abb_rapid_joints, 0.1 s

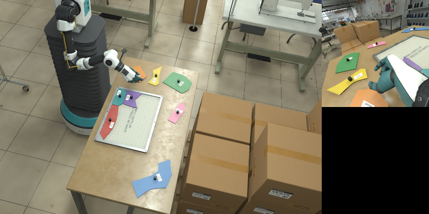R joints 2 17 120 7 -63 73, 515 -279 77, 55 49 -68, 68 -73 2, 23, tips 15 21 124, 15 73 125, 6 44 74, -10 40 66, -21 38 59. Torso joints 366. Base. Camera 846 -1615 1517, -8 62 -78, 97 22 8
MoveAbsJ [2.2,17.1,120.3,7.1,-63.0,72.8], vmax, fine, tool0;
g_MoveTo 22.7;
Set_thumb [14.8,20.7,124.3];
Set_index [15.0,73.1,125.2];
Set_middle [6.5,43.7,73.9];
Set_ring [-10.0,40.3,65.9];
Set_little [-21.5,38.5,59.4];
Set_torso [366.0];
Set_base [0.0,0.0,0.0];

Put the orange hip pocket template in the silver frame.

MoveAbsJ [0.4,24.9,122.0,24.2,-60.4,64.6], vmax, fine, tool0;
g_MoveTo 22.8;
Set_thumb [14.7,20.8,124.3];
Set_index [14.9,72.9,125.2];
Set_middle [6.5,43.8,73.9];
Set_ring [-9.9,40.4,65.5];
Set_little [-21.2,38.5,59.4];
Set_base [-0.1,0.1,0.0];
